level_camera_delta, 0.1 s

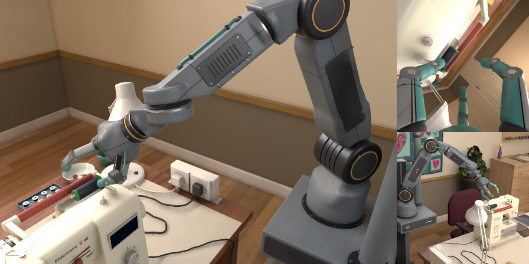R -232 397 601, -72 66 19, -62 -75 23, 77, tips 0 -46 147, 40 23 147, -41 23 147. Camera 776, 0 46 89, 100 -1 0

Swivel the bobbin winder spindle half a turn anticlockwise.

R503496495483508493479t500511500i489494500m511494500
